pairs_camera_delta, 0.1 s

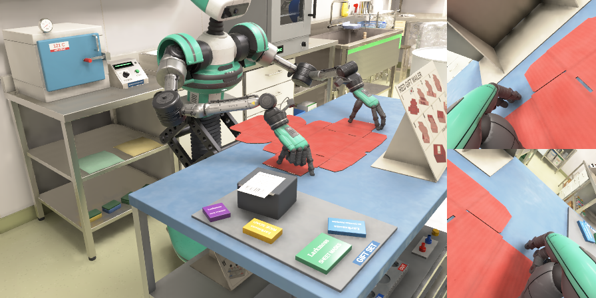R 224 56 1283, 0 91 42, 74 28 -61, 73, tips 15 -12 123, 15 108 123, 6 43 74, -10 40 66, -21 39 60. L 554 -100 1610, 1 91 42, -74 -27 61, 96, tips 15 12 123, 21 -106 124, 4 -110 124, -13 -107 122, -28 -104 102. Base. Camera 1424, -3 -92 -39

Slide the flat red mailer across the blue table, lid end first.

R: position x=-17 y=-5 z=+16 rotation rx=+0.9 ry=+0.3 rz=+0.6 grip=-1 thumb thumb_x=+0 thumb_y=+0 thumb_z=+0 index index_x=+1 index_y=-3 index_z=+2 middle middle_x=+1 middle_y=+1 middle_z=-1 ring ring_x=+0 ring_y=+0 ring_z=+0 little little_x=+0 little_y=+0 little_z=+0 | L: position x=-16 y=-3 z=+16 rotation rx=+0.9 ry=-0.6 rz=+1.4 middle middle_x=+0 middle_y=+4 middle_z=+2 | base forward=+0 left=+0 turn_left=+0.0
